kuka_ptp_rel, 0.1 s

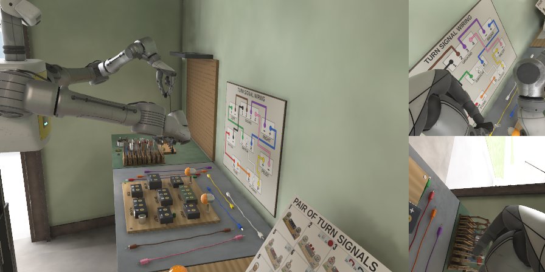R joints 78 9 -92 55 -29 39 37, 599 287 210, 38 60 -70, -85 53 0, 14, tips 15 29 134, 16 71 135, 7 47 80, -11 43 71. L joints 55 74 -28 123 82 -79 31, 603 284 461, -1 -1 -100, -88 48 0, 1, tips 17 -38 134, 18 -62 135, 7 -49 68, -11 -47 60. Torso joints 884. Base. Camera 337 -1220 680, 28 92 -27, 96 -28 3

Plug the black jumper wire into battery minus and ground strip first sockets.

R: GRIP(14.1)
L: GRIP(0.0)
